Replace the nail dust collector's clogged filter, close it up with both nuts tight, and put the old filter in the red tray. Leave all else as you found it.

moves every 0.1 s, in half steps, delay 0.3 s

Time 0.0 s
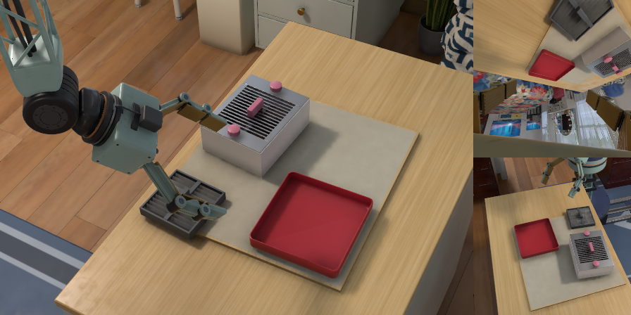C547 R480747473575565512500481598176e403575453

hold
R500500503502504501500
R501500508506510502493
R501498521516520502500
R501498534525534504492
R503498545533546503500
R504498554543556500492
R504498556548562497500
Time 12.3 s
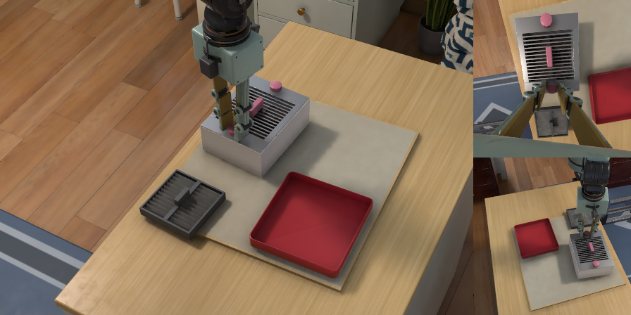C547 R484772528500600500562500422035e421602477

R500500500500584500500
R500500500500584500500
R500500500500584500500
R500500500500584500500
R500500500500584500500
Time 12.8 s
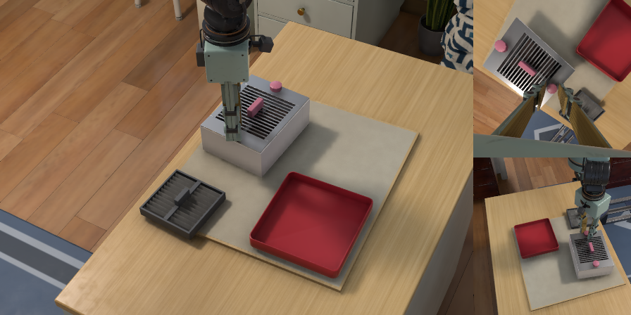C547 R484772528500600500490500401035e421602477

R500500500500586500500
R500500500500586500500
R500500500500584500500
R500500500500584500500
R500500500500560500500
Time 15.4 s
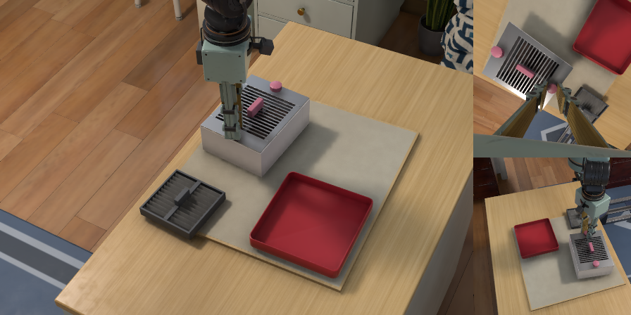C547 R484772528500600500494500400026e421603477

R500500500500416500500
R500500500500416500500
R500500500500416500500
R500500500500416500500
R500500500500414500500
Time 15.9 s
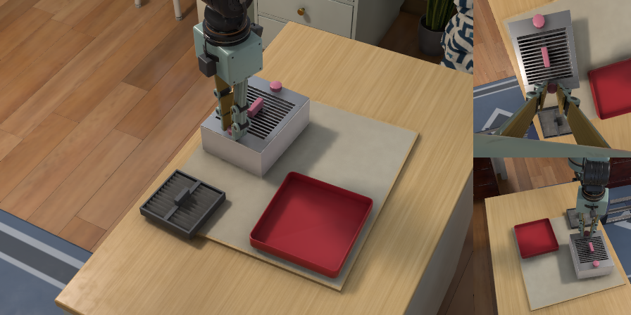C547 R484772528500600500566500425026e421603477

R500500500500414500500
R500500500500416500500
R500500500500416500500
R500500500500416500500
R500500500500414500500
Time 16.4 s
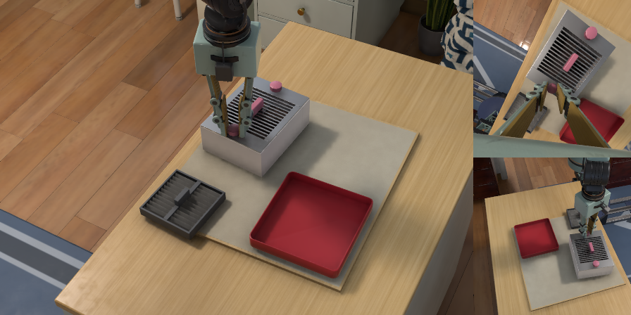C547 R484772528500600500600500493026e421603477

R500500500500414500500
R500500500500416500500
R500500500500416500500
R500500500500414500500
R500500500500414500500
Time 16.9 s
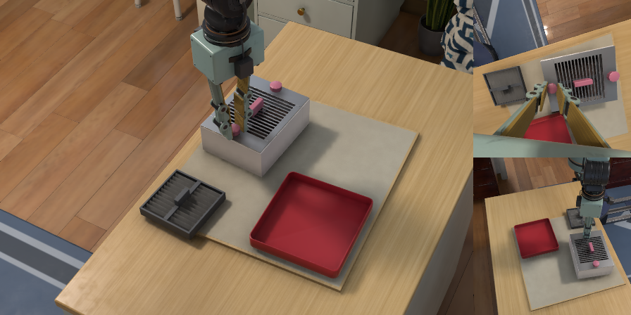C547 R484772528500600500576500565026e421602477

R500500500500416500500
R500500500500416500500
R500500500500416500500
R500500500500416500500
R500500500500434500510
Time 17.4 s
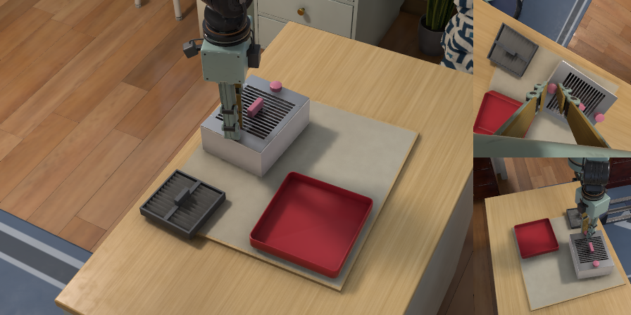C547 R484772528500600500509500600026e421602477

R500500500500466500509
hold
hold
R502500501500520500500
R502500501500552500500
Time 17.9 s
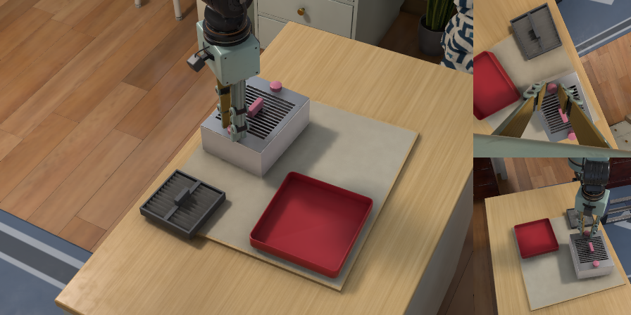C547 R484772528500600500457500590036e421602477

R500500500500576500500
R500500500500584500500
R500500500500586500500
R500500500500586500500
R500500500500584500500
